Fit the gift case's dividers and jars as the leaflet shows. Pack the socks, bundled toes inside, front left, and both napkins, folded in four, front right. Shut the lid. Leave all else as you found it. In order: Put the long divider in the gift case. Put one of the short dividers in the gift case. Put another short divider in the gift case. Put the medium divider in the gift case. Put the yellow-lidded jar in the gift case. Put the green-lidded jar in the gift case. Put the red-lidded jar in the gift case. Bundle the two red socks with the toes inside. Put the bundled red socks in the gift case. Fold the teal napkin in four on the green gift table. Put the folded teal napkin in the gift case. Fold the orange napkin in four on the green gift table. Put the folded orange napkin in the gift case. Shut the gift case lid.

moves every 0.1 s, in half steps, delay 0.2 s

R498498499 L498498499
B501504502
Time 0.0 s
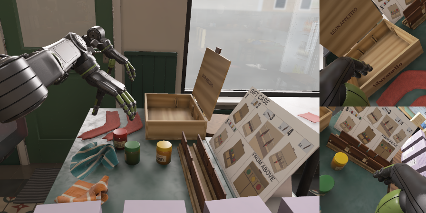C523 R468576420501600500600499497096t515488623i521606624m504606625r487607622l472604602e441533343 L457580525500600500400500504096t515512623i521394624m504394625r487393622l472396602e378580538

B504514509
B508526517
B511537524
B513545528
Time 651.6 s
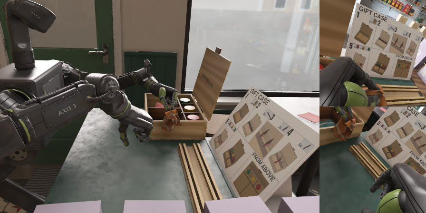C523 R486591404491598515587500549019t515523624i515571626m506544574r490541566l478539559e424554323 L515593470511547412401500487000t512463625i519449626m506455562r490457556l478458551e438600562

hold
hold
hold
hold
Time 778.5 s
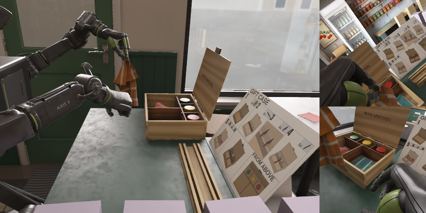C523 R467590454486584553591490541021t515522624i515572625m506543574r490540566l479539559e412566354 L466551504539591484411542517000t513458624i518445627m506455563r490457556l478458551e392544581

R516510534516516508500
R514510533515516510500
R514510533516514508500
R517510533516514508500e517508521
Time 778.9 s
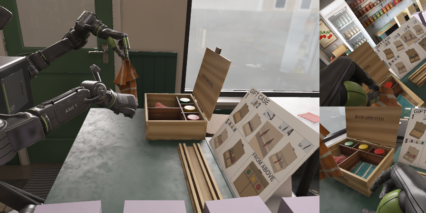C523 R471592461486576563595491531021t515522624i515572625m506543574r490540566l479539559e415569358 L466551504539591484411542517000t513458624i518445627m506455563r490457556l478458551e392544581

R517508533516514508500
R514508533514514507500
R514510530514514507500
R513508528513514506500
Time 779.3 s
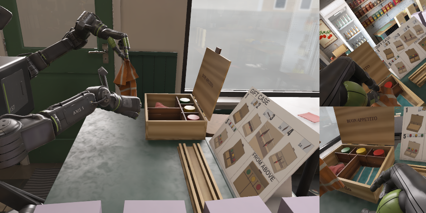C523 R475595470489566574598496518021t515522624i515572625m506543574r490540566l479539559e419571363 L466551504539591484411542517000t513458624i518445627m506455563r490457556l478458551e392544581

R509504520508510505500 L498498499
R505500510505506503500
R501500506
hold
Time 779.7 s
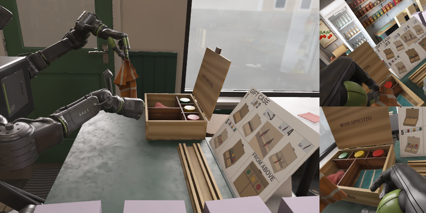C523 R479596477493559581600500509021t515522624i515572625m506543574r490540566l479539559e422575367 L466551504539591484411542517000t513458624i518445627m506455563r490457556l478458551e392544581

hold
hold
R497498501503502499500
R497498508
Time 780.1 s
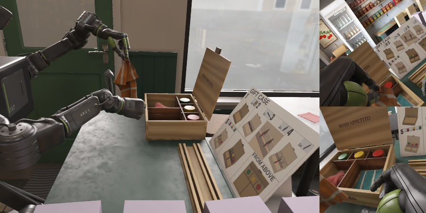C523 R479597477494558581600500508021t515522624i515572625m506543574r490540566l479539559e423576368 L466551504539591483411542517000t513458624i518445627m506455563r490457556l478458551e392544581

R496496517502504501500
R496496524502506501500
R496496528503508499500
R495496530503508499500
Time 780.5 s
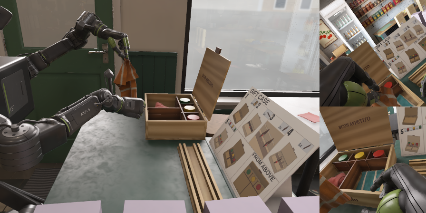C523 R479597479495557582600500506021t515522624i515572625m506543574r490540566l479539559e423577369 L466551504539591484411542517000t513458624i518445627m506455563r490457556l478458551e392544581

R495496530503508499500
R495496530503510499500e512508525
R495496530503508499500
R495496526503506499500
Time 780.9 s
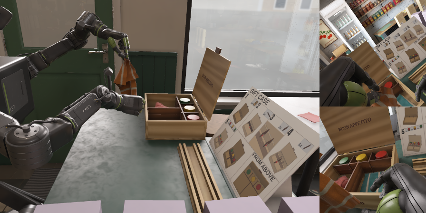C523 R478596487501555584600500499021t515522624i515572625m506543574r490540566l479539559e426580374 L466551504539591484411542517000t513458624i518445627m506455563r490457556l478458551e392544581

R496498517503506499500
R496496509
R498498503
hold
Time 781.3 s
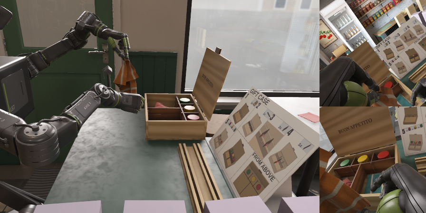C523 R478596492505553585600500494021t515522624i515572625m506543574r490540566l479539559e428582379 L466551504539591483411542517000t513458624i518445627m506455563r490457556l478458551e392544581

R498498499
hold
R497498501
R497504508
R499510516
R500512522
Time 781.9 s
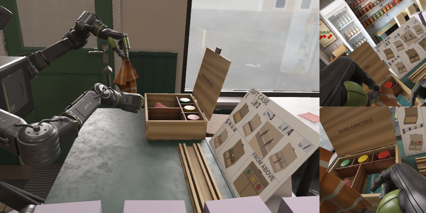C523 R478596493505553585600500494021t515522624i515572625m506543574r490540566l479539559e429582380 L466551504539591483411542517000t513458624i518445627m506455563r490457556l478458551e392544581

R500510519
R498506511
hold
hold
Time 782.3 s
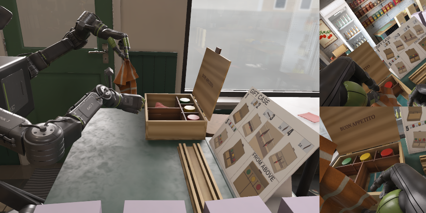C523 R478599497505553585600500494021t515522624i515572625m506543574r490540566l479539559e430584384 L466551505539591483411542517000t513458624i518445627m506455563r490457556l478458551e392544581

hold
hold
hold
R499498497
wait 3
Rt500505500i499496500
hold
Rt500505500i500496500
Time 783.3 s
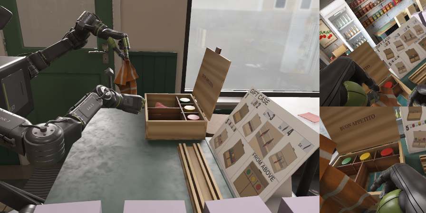C523 R478599497505553585600500494021t515522624i515572625m506543574r490540566l479539559e430585384 L466551504539591483411542517000t513458624i518445627m506455563r490457556l478458551e392544581

Rt500504500i500496500
Rt500504500i500496500
Rt500504500i500496500
Rt500504500i500496500
